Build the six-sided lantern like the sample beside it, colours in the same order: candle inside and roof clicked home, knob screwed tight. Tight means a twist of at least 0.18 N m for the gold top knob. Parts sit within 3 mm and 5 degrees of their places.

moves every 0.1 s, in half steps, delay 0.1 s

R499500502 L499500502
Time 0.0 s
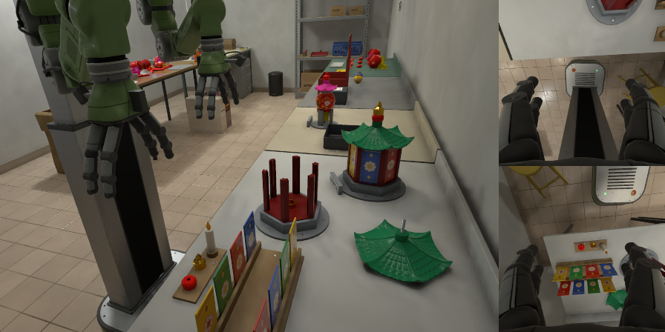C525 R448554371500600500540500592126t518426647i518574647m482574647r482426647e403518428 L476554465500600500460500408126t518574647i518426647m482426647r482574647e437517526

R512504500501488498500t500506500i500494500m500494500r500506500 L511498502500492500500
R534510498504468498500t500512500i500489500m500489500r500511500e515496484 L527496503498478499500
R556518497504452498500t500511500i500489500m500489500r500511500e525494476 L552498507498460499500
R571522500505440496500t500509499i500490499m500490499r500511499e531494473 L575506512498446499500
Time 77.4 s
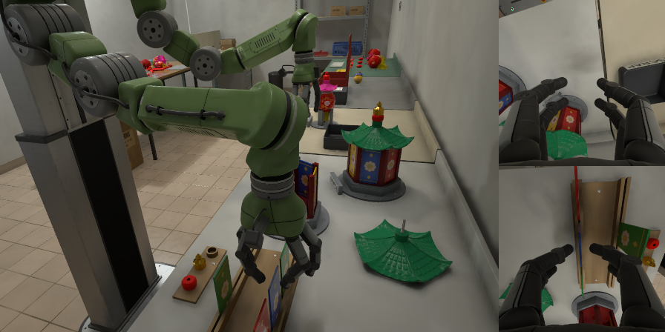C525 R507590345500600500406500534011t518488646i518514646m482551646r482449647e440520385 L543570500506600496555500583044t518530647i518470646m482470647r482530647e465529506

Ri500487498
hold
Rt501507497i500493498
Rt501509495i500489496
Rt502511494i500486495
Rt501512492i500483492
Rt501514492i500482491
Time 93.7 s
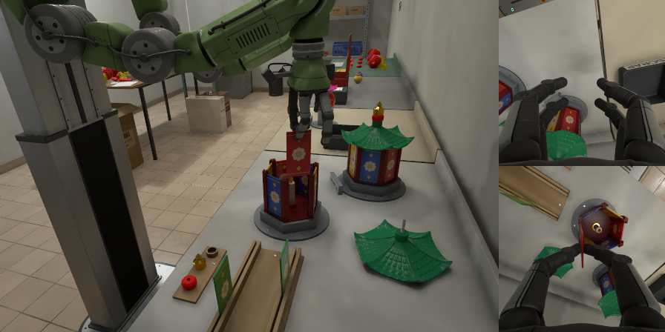C525 R528555406500600500480500598000t519494645i518508646m482551646r482449647e453512410 L544570501506600496555500583044t518530647i518470646m482470647r482530647e466531506

R496510500
R497508501
R498504499
R497502498
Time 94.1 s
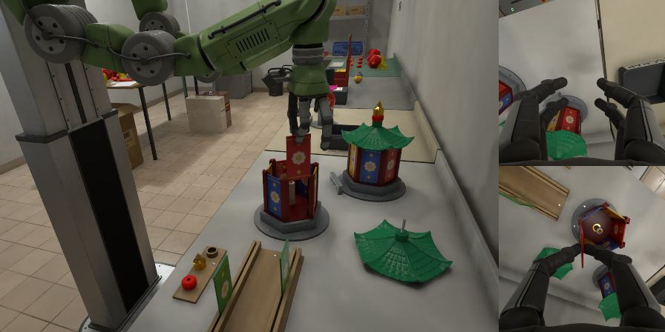C525 R528557406500600500480500598000t519494645i518508646m482551646r482449647e453513410 L544570501506600496555500583044t518530647i518470646m482470647r482530647e466531506

hold
hold
hold
R497514501
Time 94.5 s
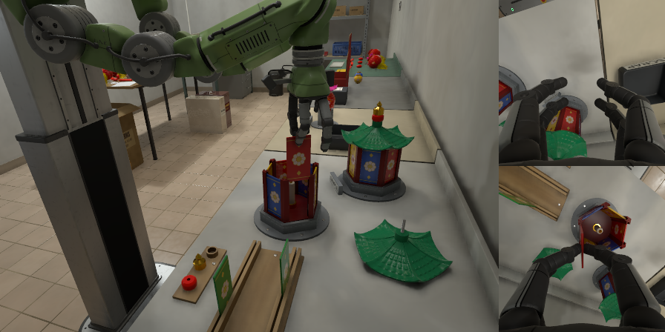C525 R528558406500600500480500598000t519494645i518508646m482551646r482449647e453513410 L544570500506600496555500583044t518530647i518470646m482470647r482530647e466531506

R497534498
R496554495
R496568495
R496572495
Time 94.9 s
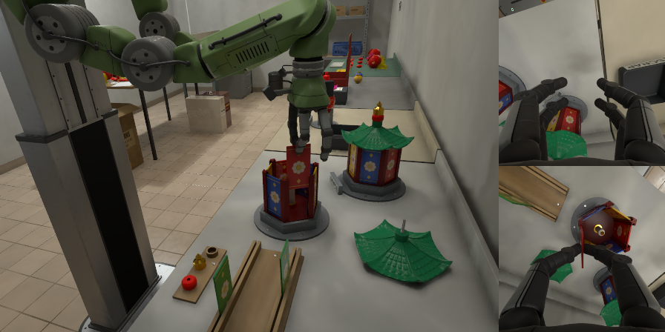C525 R528567406500600500480500598000t519494645i518508646m482551646r482449647e452518410 L544570501506600496555500583044t518530647i518470646m482470647r482530647e466531506

R496568495
R498552496
R497536498
R496522500
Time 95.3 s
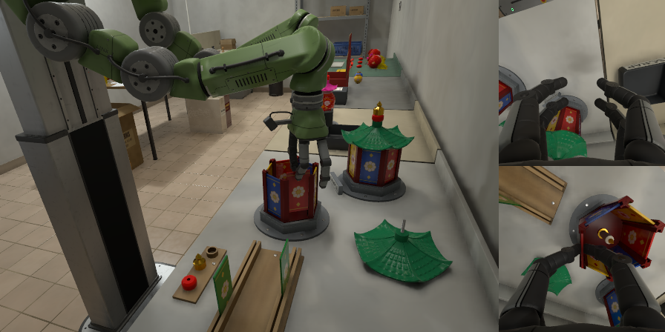C525 R528580405499600500480500598000t519494645i518508646m482551646r482449647e451521410 L544570500506600496555500583044t518530647i518470646m482470647r482530647e466531506

R496514500
R497506498
hold
hold
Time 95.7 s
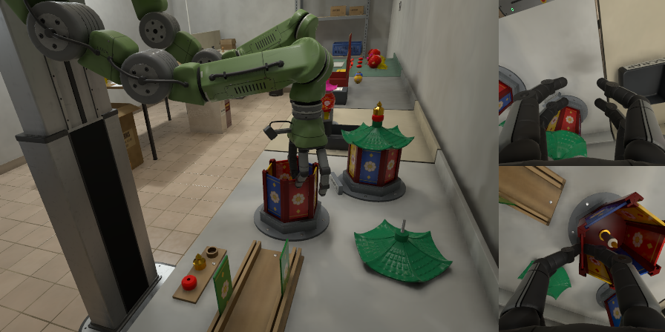C525 R528583405500600500480500598000t519494645i518508646m482551646r482449647e450522410 L544570501506600496555500583044t518530647i518470646m482470647r482530647e466531506

Rt500489501i500510500
Rt500481500i500509499
Rt500484498i500509498
Rt500487500i500512500
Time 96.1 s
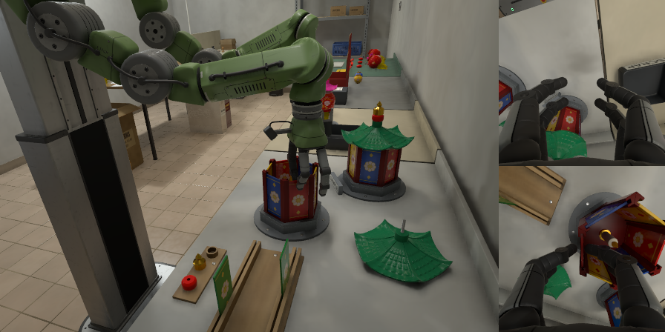C525 R528583405500600500480500598020t519479645i518515644m482551646r482449647e450522410 L544570501506600496555500583044t518530647i518470646m482470647r482530647e466531506

Rt500499501i500506501
Rt500503502i500503502
Ri500499502
hold
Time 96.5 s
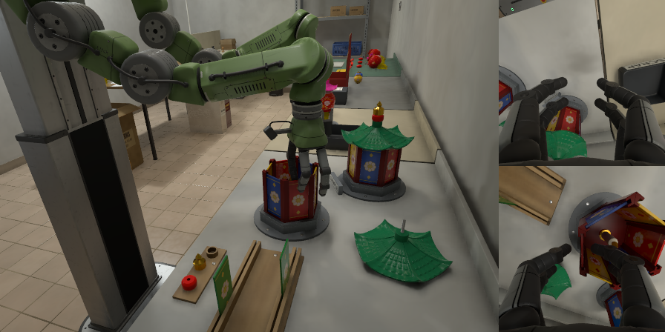C525 R528583405500600500480500598025t519480646i518520646m482551646r482449647e450522410 L544570501506600496555500583044t518530647i518470646m482470647r482530647e466531506

hold
hold
R497478501t499493500i500507500m500497500r500503500
R498456499m500491500r500508500
R507434493496508491500m500488500r500512500
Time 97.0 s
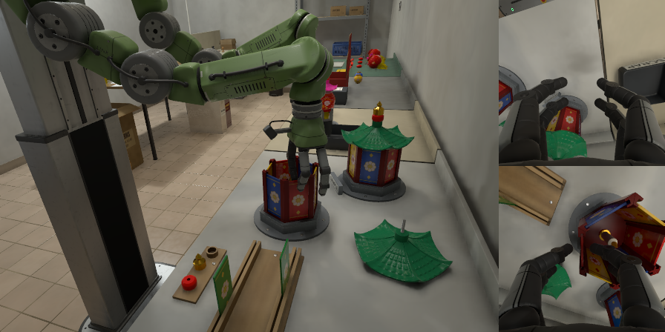C525 R528580405500600500480500598030t518476646i518522647m482549646r482451647e451521410 L544570500506600496555500583044t518530647i518470646m482470647r482530647e466531506

R521422485493518481500t500498500m500488500r500512500
R545426474491524473500m500488500r500512500
R571440459491528469500m500488500r500512500
R587450448492530464500t500504500i500495499m500496500r500504500
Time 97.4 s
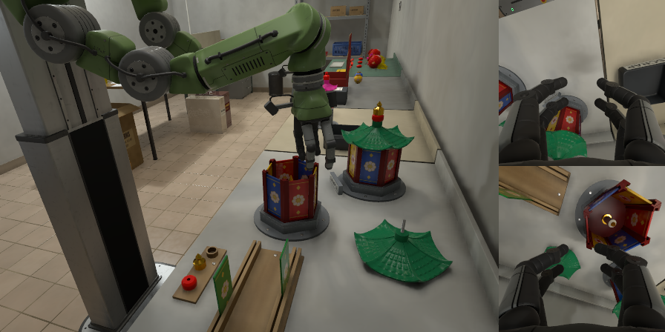C525 R536565401515599494494507600038t518473646i518527647m482535646r482465647e452519409 L543570501506600496555500583044t518530647i518470646m482470647r482530647e466531506

R595458444493530462500t500513496i500482494m500485496r500515496
R598460442495530459500t500499500i500501500m500497500r500504500
R597458443498530458500m500498501
R589462450500528460500
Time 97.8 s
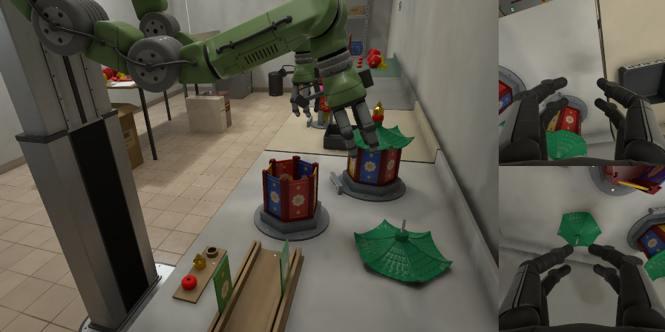C525 R558556389538591484519509598025t518478645i518519645m482525645r482475645e459513406 L544570500506600496555500583044t518530647i518470646m482470647r482530647e466531506

R577472456499522464500
R557496465500518469500
R539516475501514477500
R519532486501508484500
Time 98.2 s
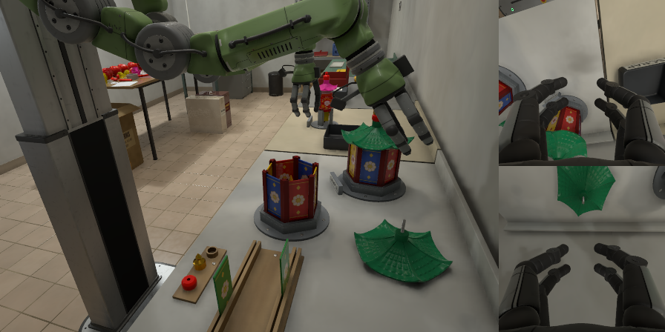C525 R574552380555580477536503593038t518473646i518527646m482527647r482473647e463509405 L544570501506600496555500583044t518530647i518470646m482470647r482530647e466531506

R506532494502504489500
R497524498
R496510500
hold
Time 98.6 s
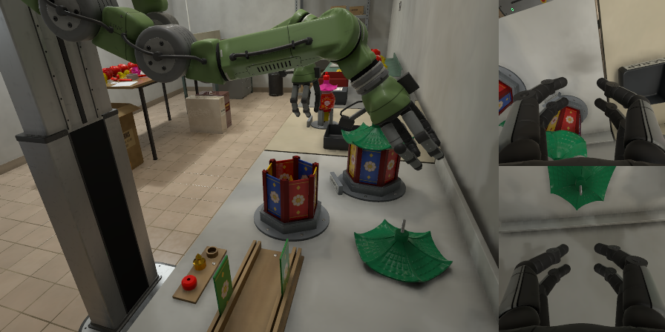C525 R576558379559577476539500592038t518473646i518527646m482527647r482473647e462511404 L544570500506600496555500583044t518530647i518470646m482470647r482530647e466531506

hold
hold
R496502500 L498502499
R496512500e503508499 L498512499e503508499
R496526500e504522500 L497524498e503524499
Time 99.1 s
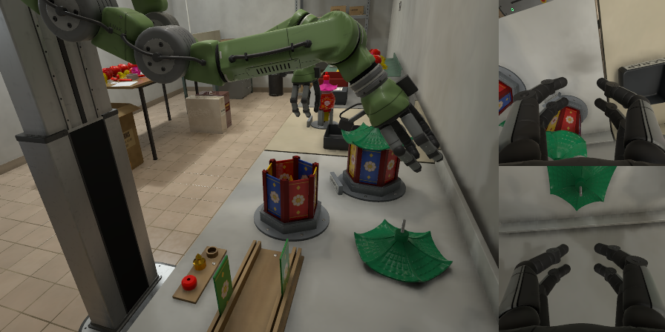C525 R576558379559577476539500592038t518473646i518527646m482527647r482473647e462512404 L544571500506600496555500583044t518530647i518470646m482470647r482530647e466532506

R497538501e504530500 L496538500e503536499
R498542499e504532500 L498542499e503538499
R498542499e503532499 L498544499e503538499
R496536500e503532499 L497538501e503536499
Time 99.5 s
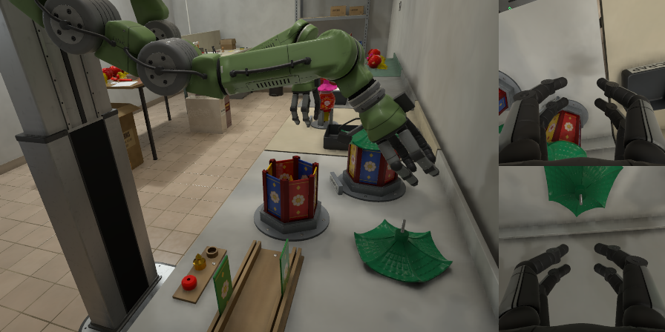C525 R576569379559577476539500592038t518473646i518527646m482527647r482473647e462520404 L544581500506600496555500583044t518530647i518470646m482470647r482530647e466540506

R496530500e503530499 L497532501e503534499
R496528500e504530500 L497528501e506532499
R496530500e504530500 L497530498e506534499
R498532499e504530500 L497532498e504534498
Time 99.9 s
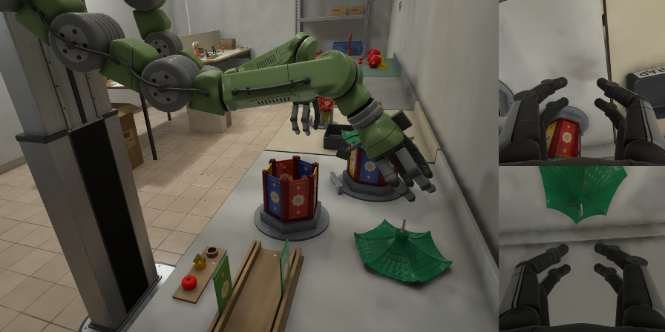C525 R576575379559577476539500592038t518473646i518527646m482527647r482473647e461527404 L544587501506600496555500583044t518530647i518470646m482470647r482530647e466547506

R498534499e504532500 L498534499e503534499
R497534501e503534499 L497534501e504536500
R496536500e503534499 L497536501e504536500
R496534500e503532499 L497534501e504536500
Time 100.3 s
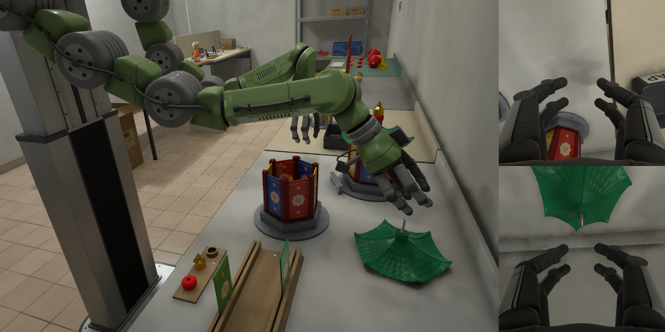C525 R576583379559577476539500592038t518473646i518527646m482527647r482473647e462535404 L544595500506600496556500583044t518530647i518470646m482470647r482530647e466555506

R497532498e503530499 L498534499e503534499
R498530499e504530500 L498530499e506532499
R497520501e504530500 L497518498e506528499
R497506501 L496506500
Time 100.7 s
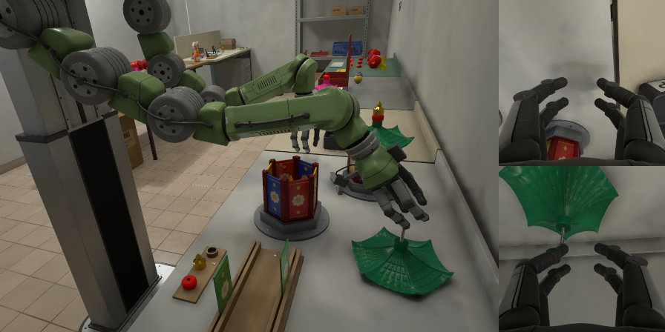C525 R576590379559577476539500592038t518473646i518527646m482527647r482473647e462543404 L544602500506600496555500583044t518530647i518470646m482470647r482530647e466563506

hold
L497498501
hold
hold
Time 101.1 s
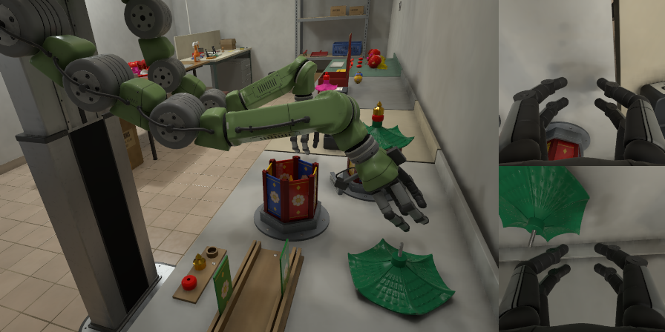C525 R576590379559577476539500592038t518473646i518527646m482527647r482473647e462543404 L543603500506600496555500583044t518530647i518470646m482470647r482530647e466563506

R494484494499502502500
R490470486501504503500
R482470465503506507500
R472484442505508508500
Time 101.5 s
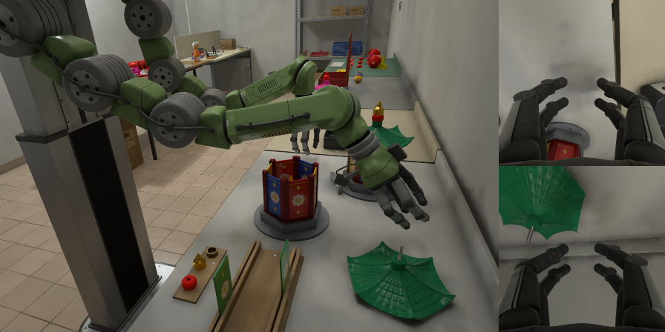C525 R575586377557578475540500591038t518473646i518527646m482527647r482473647e462542403 L544603500506600496555500583044t518530647i518470646m482470647r482530647e466563506

R471496441503508507500
R476508452503506507500
R485518472501504506500
R492522490501504503500
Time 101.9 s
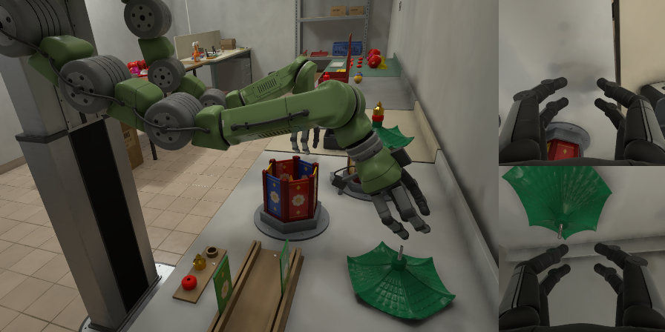C525 R570587365552581474545500589038t518473646i518527646m482527647r482473647e462542398 L543603500506600496555500583044t518530647i518470646m482470647r482530647e466563506

R497516498
R498506499
R496508500
hold
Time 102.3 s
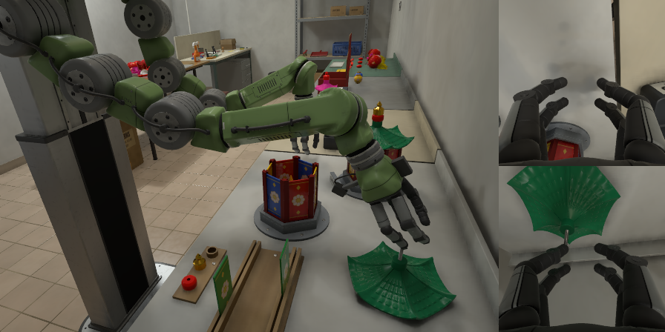C525 R570589365551582473546500589038t518473646i518527646m482527647r482473647e462541398 L543603501506600496555500583044t518530647i518470646m482470647r482530647e466563506

hold
Rt501499501
hold
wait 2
R493488496
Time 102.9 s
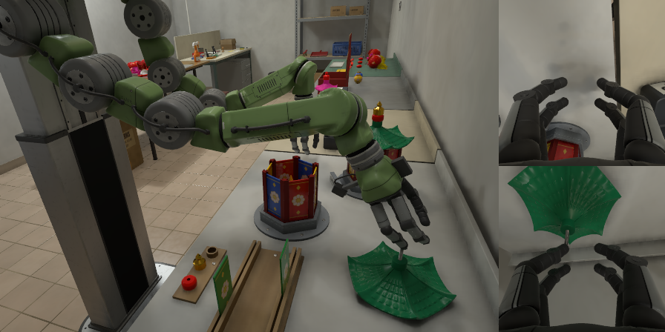C525 R570589365551582473546501589038t518473647i518527646m482527647r482473647e462541398 L543603501506600496555500583044t518530647i518470646m482470647r482530647e466563506

R490474489502502501500
R487478475500504500500
R484494469501504498500
R486514477
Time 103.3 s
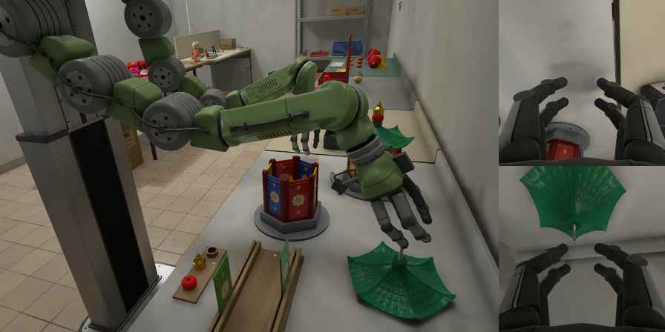C525 R567587360550582472548500588039t519472647i518527646m482527647r482473647e461542397 L544603500506600496555500583044t518530647i518470646m482470647r482530647e466563506

R492522490500502500500
R495520497
R497510501
R497502501
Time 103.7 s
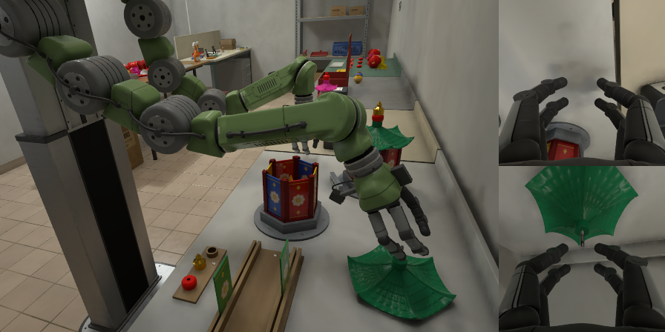C525 R567591359550582472549500587039t519472647i518527646m482527647r482473647e460543396 L544603500506600496555500583044t518530647i518470646m482470647r482530647e466563506

R497500501
hold
hold
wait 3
R497520501
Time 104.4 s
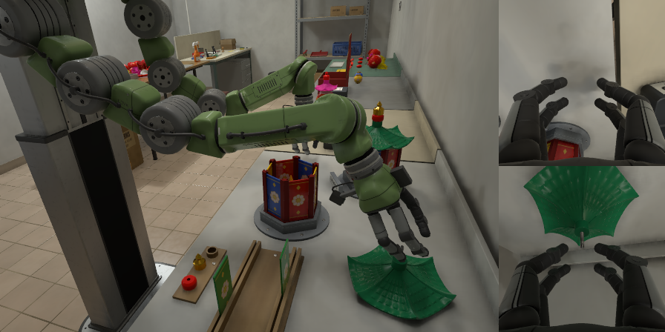C525 R567591359550582472549500587039t519472647i518527646m482527647r482473647e460543396 L543603500506600496555500583044t518530647i518470646m482470647r482530647e466563506

R496540502
R496546502
R498536499
R496522500
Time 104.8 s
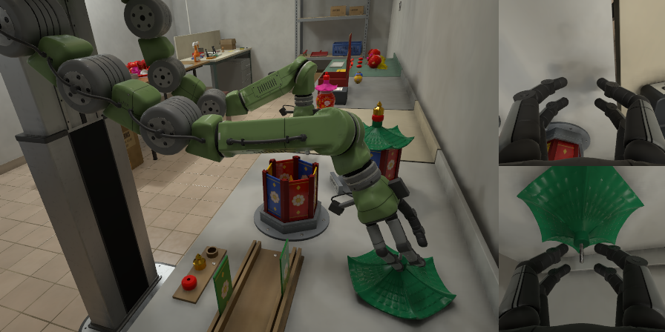C525 R567600359550582472549500587039t519472647i518527646m482527647r482473647e461543396 L544603500506600496555500583044t518530647i518470646m482470647r482530647e466563506

hold
hold
hold
Rt500504500i500498500m500497500r500503500
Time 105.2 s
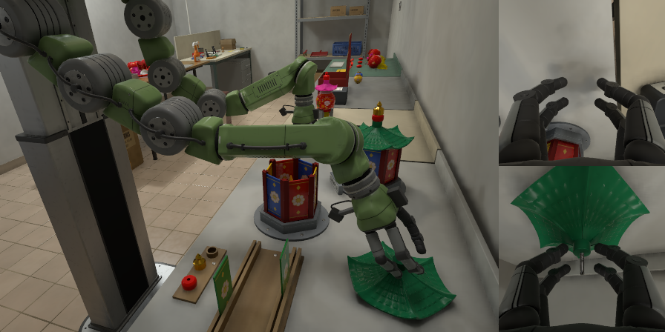C525 R567601359550582472549500587039t519472647i518527646m482527647r482473647e460543396 L543603500506600496555500583044t518530647i518470646m482470647r482530647e466563506

Rt500510500i500492500m500491500r500508500
Rt500513500i500489500m500487500r500512500
Rt500506500i500489500m500493500r500511500
Ri500499500m500494499r500505500
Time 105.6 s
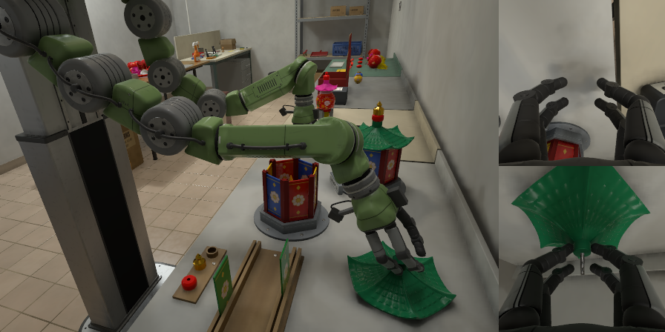C525 R567601359550582472549500587023t519482648i518520647m482517647r482483647e460543396 L543603500506600496555500583044t518530647i518470646m482470647r482530647e466563506

Rt500506498i500495498m500495498r500504498
Rt500514494i500485494m500486494r500512494
Rt500520492i500475490m500478490r500521490
Rt500520491i500472488m500479490r500520490
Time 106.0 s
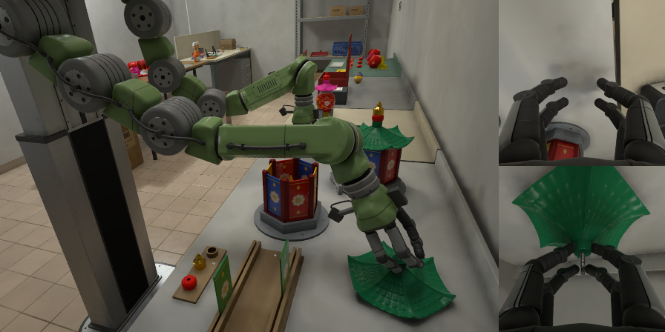C525 R567601359550582472549500587020t519484647i518520647m482506642r482494642e460543396 L543603500506600496555500583044t518530647i518470646m482470647r482530647e466563506

Ri500472487r500514493
Rm500486493
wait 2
R497490501 L498490499
R497476501e506472499 L498478499e506480499
R497462501e506454499 L497464501e503462499
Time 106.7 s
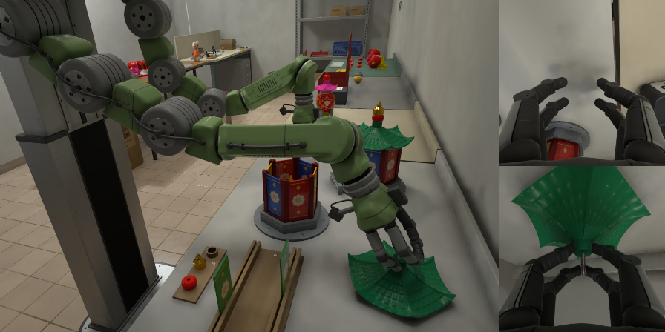C525 R567598359550582472549500587020t519484647i518520646m482505642r482494642e460542396 L544600500506600496555500583044t518530647i518470646m482470647r482530647e466561506

R497450501e506446499 L497452501e503452499
R496442500e504448498 L496444500e506450499
R496440500e504448498 L497442501e506448499
R496446500e504448498 L497446501e506450499
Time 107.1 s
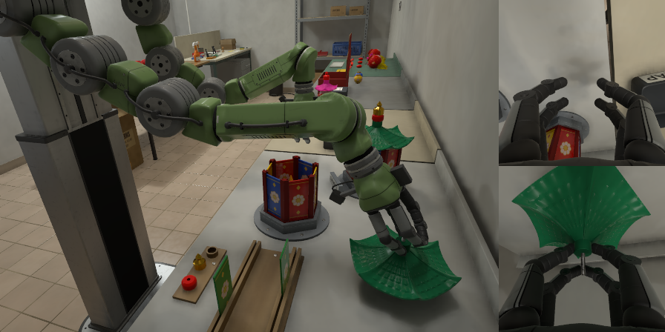C525 R567587359550582472549500587020t519484647i518520646m482505642r482494642e460532396 L544589500506600496555500583044t518530647i518470646m482470647r482530647e466551506

R497454501e506448499 L497454501e504454500
R497454501e506450499 L498454499e506454499
R497454501e504452498 L498454499e506454499
R496454500e504452498 L498456499e503456499
